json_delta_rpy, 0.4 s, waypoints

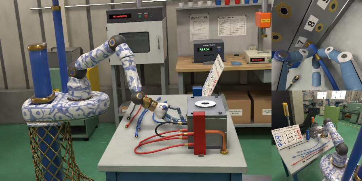R 634 -309 880, 84 -6 -53, -53 3 -85, 9, tips 0 -16 143, 10 5 144, -10 5 144. Base. Camera 493 -2076 1525, -4 97 -26, 100 3 -6

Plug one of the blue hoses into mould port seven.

{"arm": {"position": {"x": 5.6, "y": 0.8, "z": -0.1}, "rotation": {"roll": 0.0, "pitch": 0.0, "yaw": 0.1}, "grip": 0.09, "thumb": {"thumb_x": 0.0, "thumb_y": 9.1, "thumb_z": -4.1}, "index": {"index_x": -26.0, "index_y": -11.0, "index_z": -19.0}, "middle": {"middle_x": 28.1, "middle_y": -8.0, "middle_z": -20.2}}, "base": {"forward": 0.1, "left": 0.1, "turn_left": 0.0}}
